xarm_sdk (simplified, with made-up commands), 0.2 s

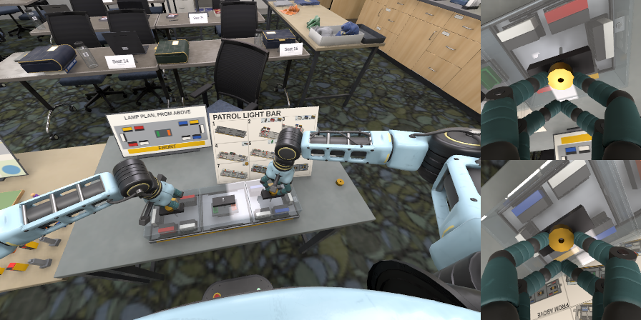R 418 -182 967, 0 1 -100, 53 85 0, 22, tips 18 -18 131, 19 20 131, -19 6 126, -19 -6 126. L 414 183 971, 19 -7 -98, 32 95 0, 22, tips 19 19 130, 19 -19 131, -19 -6 126, -19 6 126. Base. Camera 126 -10 1531, 60 -9 -79, -15 -99 0
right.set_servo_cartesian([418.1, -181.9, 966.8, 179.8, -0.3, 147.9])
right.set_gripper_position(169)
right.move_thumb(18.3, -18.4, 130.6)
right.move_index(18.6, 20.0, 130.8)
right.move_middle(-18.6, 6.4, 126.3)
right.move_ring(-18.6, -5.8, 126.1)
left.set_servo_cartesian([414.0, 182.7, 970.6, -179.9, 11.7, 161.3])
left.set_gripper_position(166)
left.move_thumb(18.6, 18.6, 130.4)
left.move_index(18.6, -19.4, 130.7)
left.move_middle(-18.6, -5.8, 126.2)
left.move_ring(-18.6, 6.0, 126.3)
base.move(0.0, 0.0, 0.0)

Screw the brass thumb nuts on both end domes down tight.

right.set_servo_cartesian([409.6, -190.1, 966.4, 179.9, -0.2, 109.9])
right.set_gripper_position(56)
right.move_thumb(18.3, -4.6, 126.1)
right.move_index(18.6, -1.4, 122.6)
right.move_middle(-18.6, 0.7, 123.8)
right.move_ring(-18.6, 0.2, 123.7)
left.set_servo_cartesian([414.5, 182.1, 970.5, -180.0, 11.6, 161.4])
left.set_gripper_position(54)
left.move_thumb(18.5, 3.6, 125.4)
left.move_index(18.6, 4.1, 120.8)
left.move_middle(-18.6, 1.6, 121.9)
left.move_ring(-18.6, -2.1, 121.9)
base.move(0.0, -0.1, 0.0)
